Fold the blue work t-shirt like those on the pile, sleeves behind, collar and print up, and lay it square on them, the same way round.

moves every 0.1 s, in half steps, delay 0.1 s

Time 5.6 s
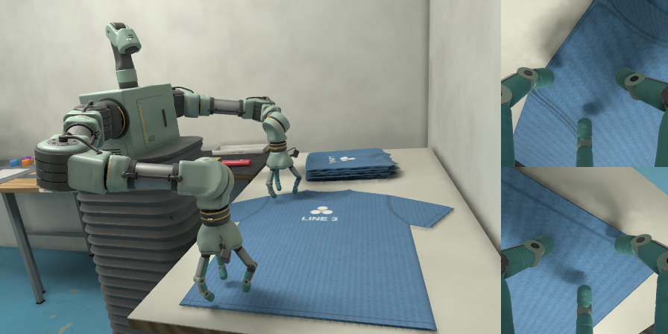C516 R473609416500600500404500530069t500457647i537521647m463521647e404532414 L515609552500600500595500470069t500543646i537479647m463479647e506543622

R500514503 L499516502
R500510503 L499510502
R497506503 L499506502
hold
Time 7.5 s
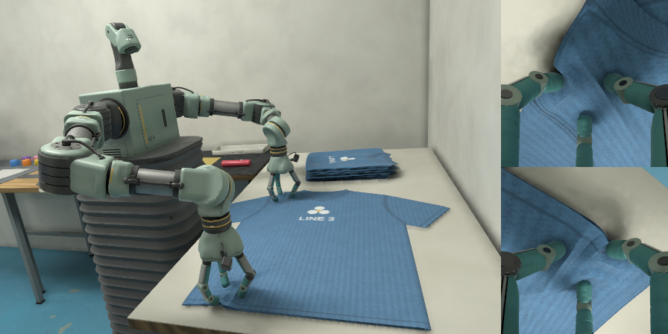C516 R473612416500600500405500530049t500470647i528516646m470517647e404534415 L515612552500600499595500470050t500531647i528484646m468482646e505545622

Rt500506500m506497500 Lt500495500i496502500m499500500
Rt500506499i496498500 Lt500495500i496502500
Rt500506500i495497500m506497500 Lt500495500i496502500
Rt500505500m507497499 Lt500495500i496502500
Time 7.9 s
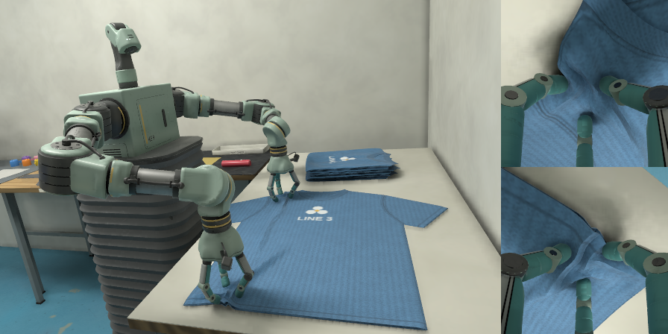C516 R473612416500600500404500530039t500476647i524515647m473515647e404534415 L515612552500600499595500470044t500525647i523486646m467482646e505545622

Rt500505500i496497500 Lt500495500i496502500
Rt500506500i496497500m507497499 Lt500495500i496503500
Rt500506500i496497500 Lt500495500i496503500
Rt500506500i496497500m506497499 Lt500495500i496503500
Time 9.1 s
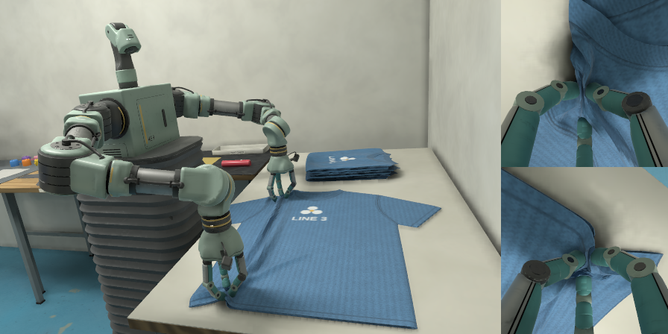C516 R473612416500600500404500530014t500493648i512508648m480511647e404534415 L515612552501600499595499470025t500509648i511493648m466480647e505545622

Rt500515491i481488488m521489490 Lt500497499i498503499
Rt500523484i472482478m530483481 Lt500488494i487509492m512507497
Rt500525483i469480475m529483480 Lt500479488i477515482m524514491
Ri470480475 Lt500474482i469519473m532518485
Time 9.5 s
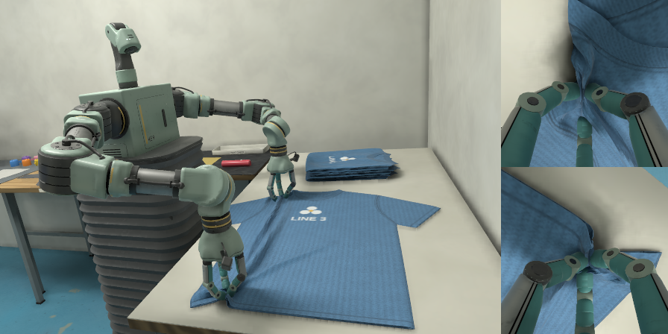C516 R473612416500600500404500530006t500496646i510508647m488508645e404534415 L515612552500600499595499470017t500507647i509492647m473485645e505545622

L496502505t500474483i470521474m526514487
Lm517509492
Li471524475m513506494
hold
Lt500476484m513507493
Li471525474
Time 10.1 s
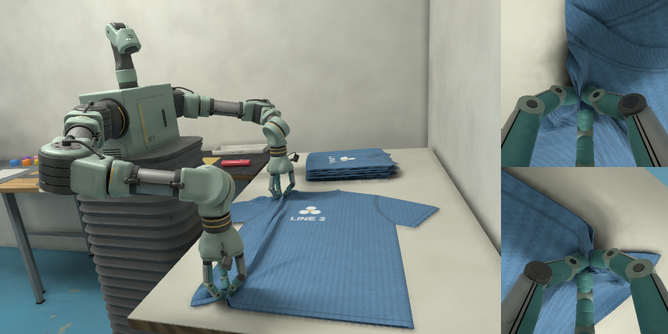C516 R473612416500600500404500530006t500496646i510508647m488508645e404534415 L515612552500600499595500470007t500504646i506488647m485492641e505545622

hold
Lt500475484m514507493
hold
Li470525474
Lt500475483i470526473m514507492
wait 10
R497490500 L498492506
R497478500498500499500 L498480506501498498500
R497466500 L499468504
R497460500498500496500 L502458504500500497500i470526473
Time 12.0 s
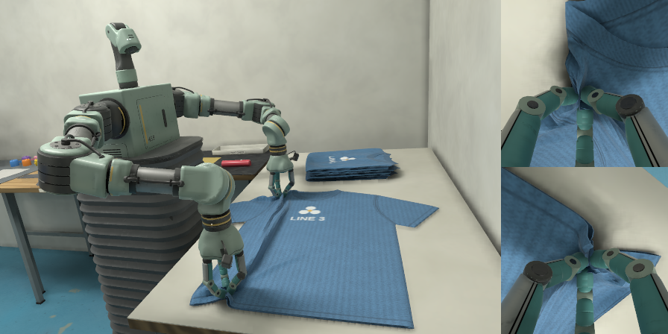C516 R473611416500600500404500529005t500496646i510508647m488508645e404534415 L515611552501600500596499470007t500503646i506488647m485492641e506545622

R498454499 L502454504498500496500t500475483m514508492
R498450499498502496500 L502450504
R501446498498502496500 L503448503498500496500
R503444497 L506444502498500496500t500474483i470527472
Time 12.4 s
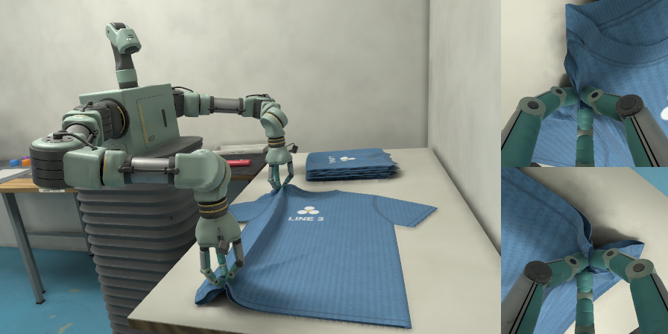C516 R473603416503600500405503530005t500496646i510508647m488508645e402531414 L515603552502600499595497470006t500503646i506487647m486493641e506540622

R503442497498500496500 L506442502500502494500
R505440497498500496500 L509438502m515508491
R505438497498502496500 L510436501500500494500i469528472
R508436496498502496500 L513436500498500496500
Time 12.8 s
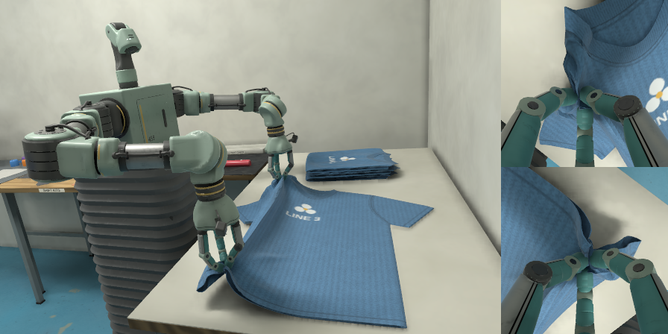C516 R474594415505600499405505530005t500496646i510508647m488508645e401527413 L517594551505600498595495469006t500503647i505487648m486492641e507534623

R511434496497502495500 L516436500497500495500t500474482
R514434496497500495500 L518434500498500496500
R515434494497500495500 L520434498500500494500
R518434494498500496500 L522434495500500494500
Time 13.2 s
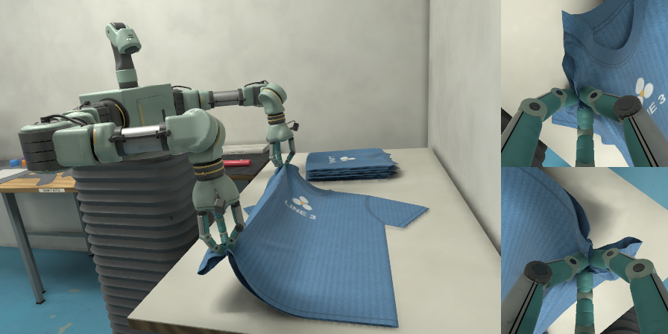C516 R477583415508600498405509530005t500496646i510508647m488508645e401523413 L519583550508600497595492469006t500503647i504486648m486493641e508528623

R519434493498502496500 L525434495500500494500
R522434492497502495500 L528436495498500496500i470529471
R523436491497502495500 L529438493497500495500
R526438491497500495500 L531440495498500493500
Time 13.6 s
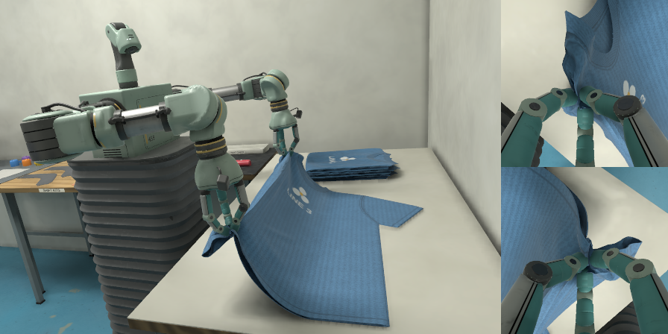C516 R481573413511599497406512531005t500496646i510508647m488508645e403519414 L524572549511599496594489469006t500503647i504486648m486493641e508520621

R527440489498500496500 L532440493
R527440489497500495500 L535444493500500494500
R529444490497502495500 L536446491
R530446489497502495500 L536450491497502495500
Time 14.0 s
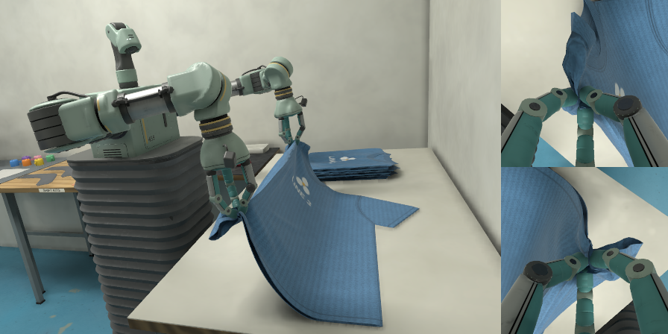C516 R486563411514599496406515530005t500496646i510508647m488508645e407514415 L530563546514599496594485469006t500503647i504486648m486493641e508514618

R530452489498502496500 L535452493497500495500
R530454489498502496500 L535456493498500493500
R529458490498500496500 L535460493
R529458490497500495500 L533462491500500494500
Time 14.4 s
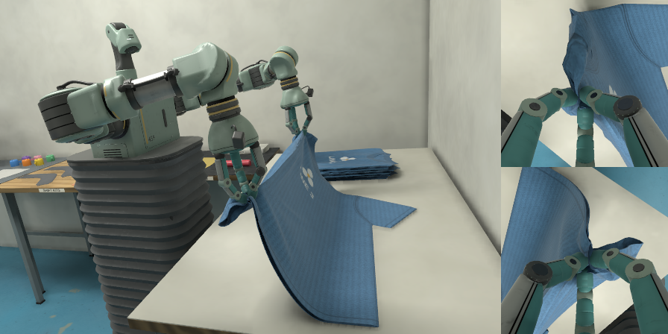C516 R492555409517598495407517531005t500496646i510508647m488508645e413509418 L537554544517598494593482469006t500503647i504486648m486493641e508507614

R527462489 L532466493
R526466491498502496500 L529468493498500496500
R523470491 L527472496
R519474493498502496500 L524476497498500496500
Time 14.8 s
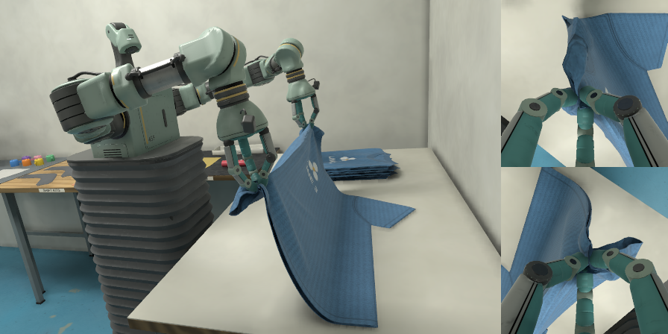C516 R497550407518598494407519531005t500496646i510508647m488508645e417507420 L542550542518598494593481469006t500503647i504486648m486493641e507505612

R511482496 L516484500
R504488498
hold
R497494500 L499494504
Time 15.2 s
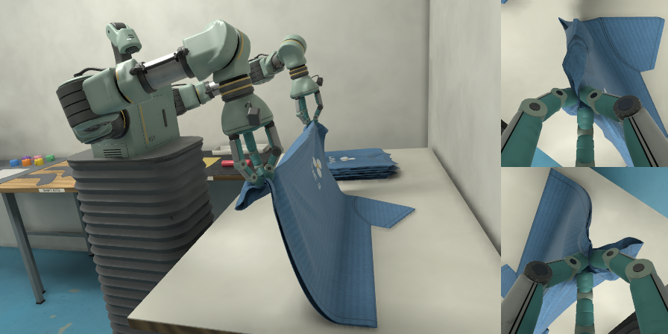C516 R499548407520598494407521531005t500496646i510508647m488508645e419505421 L545548541519598493593479469006t500503647i504486648m486493641e507503610

hold
hold
hold
hold
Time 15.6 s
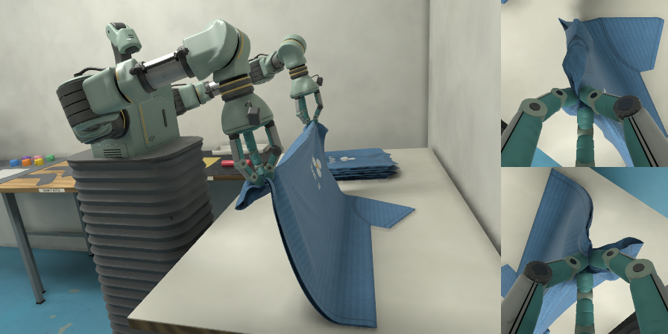C516 R500548407520598494407521531005t500496646i510508647m488508645e419505421 L545548541520598493593479469006t500503647i504486648m486493641e507503610

hold
hold
hold
hold
hold
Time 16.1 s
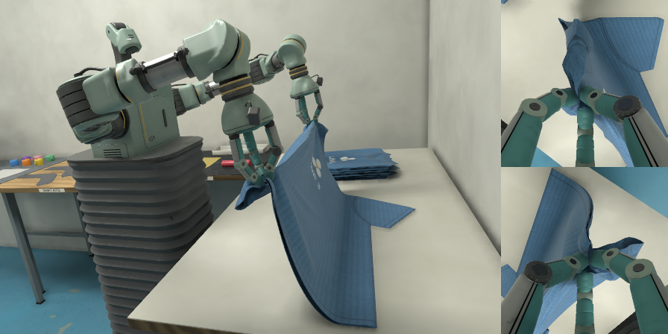C516 R500548407520598494407521531005t500496646i510508647m488508645e419505421 L545548541520598493593479469006t500503647i504486648m486493641e507503610

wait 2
R511496496495500488500 L516496500496500492500
R526498491489502475500 L532496493494502482500
R534500487487502466500 L540498489492502478500i470529471
R532500487488502464500 L537500490492502475500
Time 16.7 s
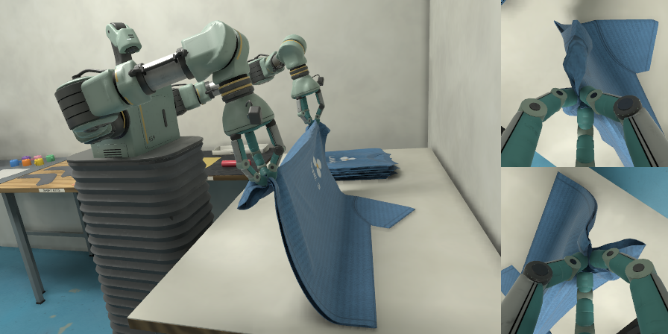C516 R502548406526596491409527531005t500496646i510508647m488508645e418507421 L547548540523597492592475469006t500503647i504486648m486493641e507504610

R526500491490502465500 L532502493492500478500
R521500491489502467500 L529502496492500478500m515507491
R518500494489502470500 L525500498494500479500
R514502496490502471500 L520502498494500482500
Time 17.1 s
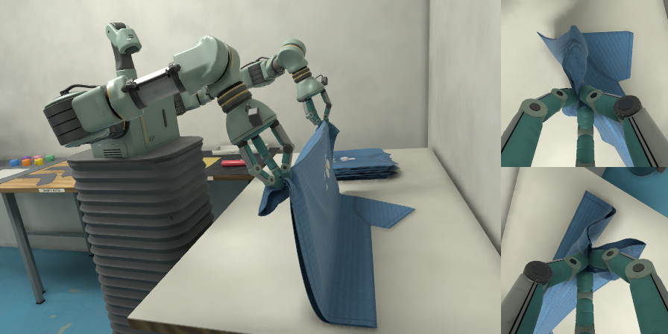C516 R508548404544588485417547529005t500496646i510508647m488508645e413513417 L554548538536592487587462469005t500503647i504486648m486494641e508506611

R509502495491502474500 L514502499494500485500
R505504497491500477500 L510504501495500488500
R503504497493500481500 L506504502496500489500
R499504502496500483500 L503506505
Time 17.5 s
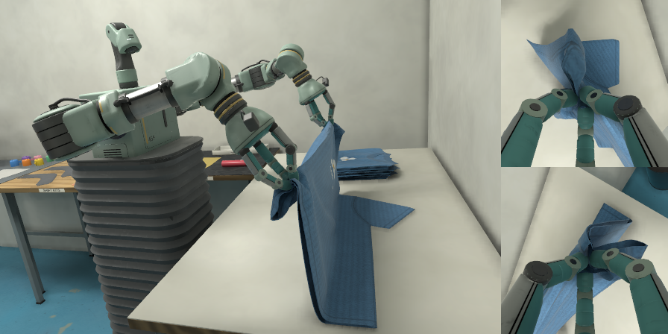C516 R511549403557579479425561527005t500496646i510508647m488508645e408518415 L557549536544588484583453470005t500503647i503486648m486494641e508509612

R493508502496502486500 L498508506
R488512505496500489500e474512494 L492514509
R479522506495500491500 L483520511
R471526510496500492500 L474528515
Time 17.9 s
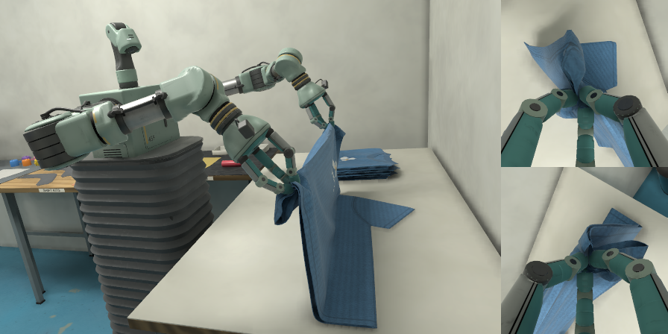C516 R510552403565573477431568524005t500496646i510508647m488508645e402522413 L557552537547587483582450471005t500502647i503486648m486494641e508511614

R463534513496500492500 L466534519e502532520
R457538514498500493500 L460542519
R453544515498502493500 L456544521
R450546516498502493500 L454548521
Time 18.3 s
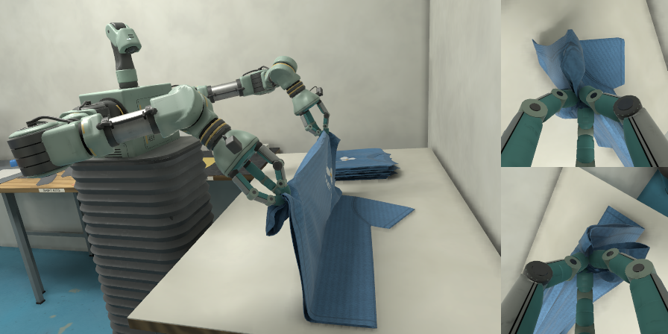C516 R506557405568570476434572523005t500496646i510508647m488508645e396524412 L552557538547587483581450471005t500502647i503486648m486494641e509515617

R449548517 L454546521
R450546516498500496500 L454546521
R455542517 L456542521
R456538515 L456542521
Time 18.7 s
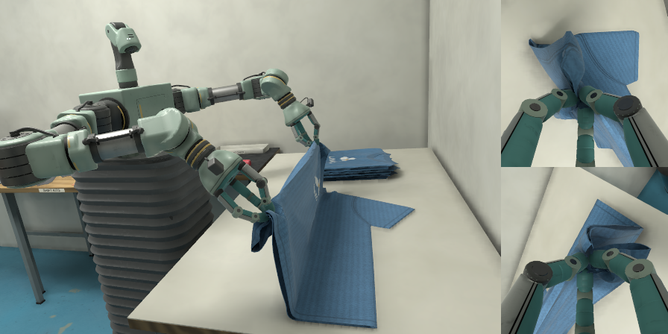C516 R497566408570567475437574523005t500496646i510508647m488508645e386528411 L544566541547587483581450471005t500502647i503486648m486494641e508520621

R459536515 L460538519
R459536515 L460538519
R457536514 L460534519500500503500
R457534514 L460534519502500504500
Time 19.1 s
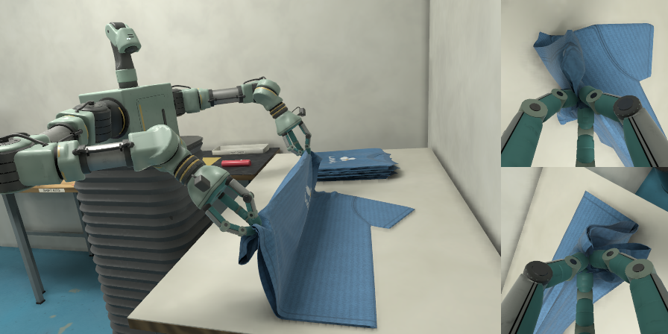C516 R491573410570567475437574522005t500496646i510508647m488508645e380530411 L537573544547587483581450471005t500502647i503486648m486494641e508524624

R457532514 L460534519502500504500
R459532515 L460534519502498504500
R457532514 L460534519502498504500
R457532514 L460534519502500504500
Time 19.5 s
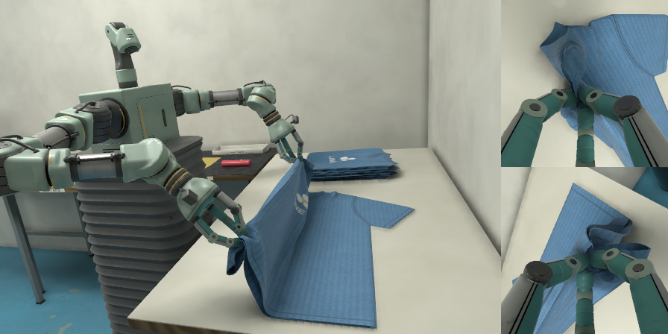C516 R484580413570567475437574522005t500496646i510508647m488508645e374530412 L530580546545588484583452470005t500502647i503486648m486494641e507528626

R457534514 L459534518503500505500
R460530513 L460530519502500507500
R471520510 L472520515t500474482
R483508504
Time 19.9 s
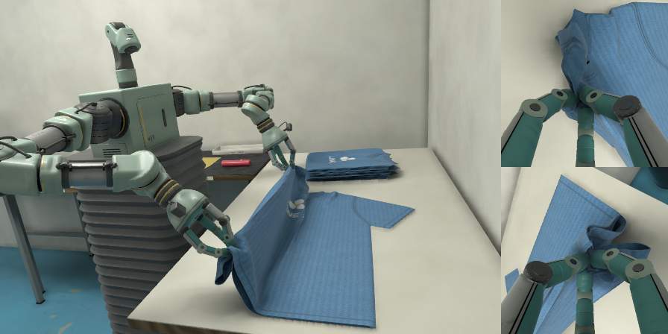C516 R476587415570567475437574522005t500496646i510508647m488508645e368531412 L522587549542590485584456469005t500502647i503486648m486494641e506532628

R493500502
hold
hold
hold
hold
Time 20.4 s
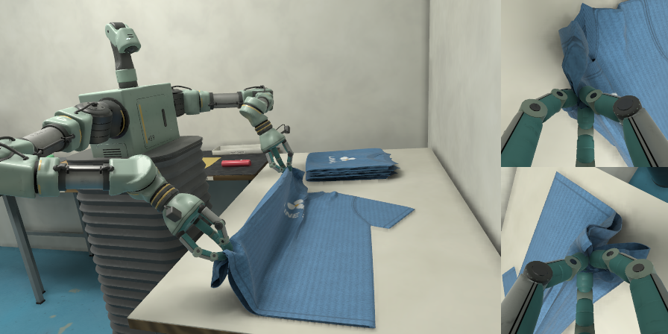C516 R475587416570567475437574522005t500496646i510508647m488508645e367530413 L521587550541590485584456469005t500502647i503486648m486494641e506532628

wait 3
R487504503 L489508509
R476512506 L480514512
R475516508 L477518512
R479510506 L481510510
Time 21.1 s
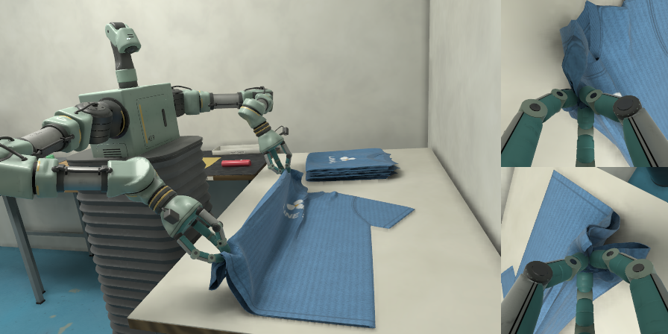C516 R473589416570567475437574522005t500496646i510508647m488508645e366530413 L519589550541590485584456469005t500502647i503486648m486494641e506533628

R486506504 L488506508
R489504504500500500500 L491506508
R491506505e495514503 L491506508
R489506504e491522505 L489506509502500501500
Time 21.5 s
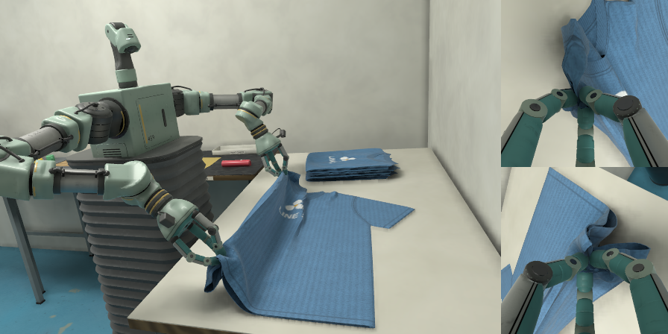C516 R471591417570567476437574522005t500496646i510508647m488508645e365530413 L517591551541590485584456469005t500502647i503486648m486494641e506534629

R486506504e486532507 L489506509
R488504505e489530507 L488504508
R488504505e484534507 L488506508
R486504504e484540510 L488506508
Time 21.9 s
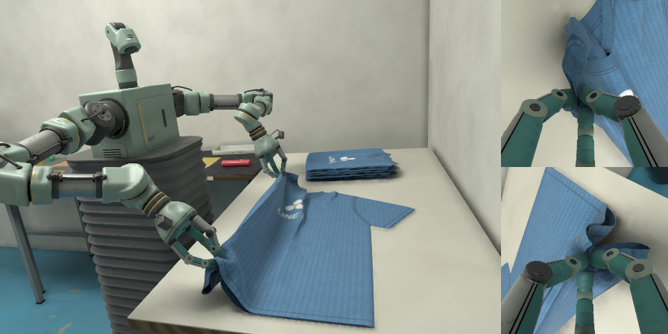C516 R469592418570567476437574522005t500496646i510508647m488508645e362534414 L515592552541590485585457469005t500502647i503486648m486494641e506535629

R486504504e481538510 L488506508500498503500
R486506504e481538510 L488506508
R483508504e479550516 L484508510
R475514508e468570525 L477514512502500501500
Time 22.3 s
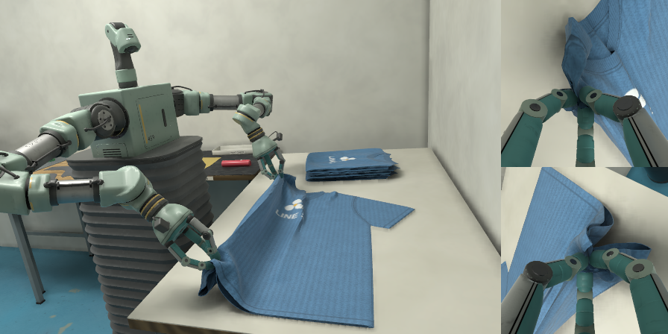C516 R467594419570567476437574522005t500496646i510508647m488508645e359540415 L513594552540591486585458469005t500502647i503486648m486494641e505536629

R467518511e458590538 L472518515
R463518510e454594545 L466520516500500503500
R463518510e460580545 L465522517502500504500
R463518510500502503500e469552534 L465522517502500507500
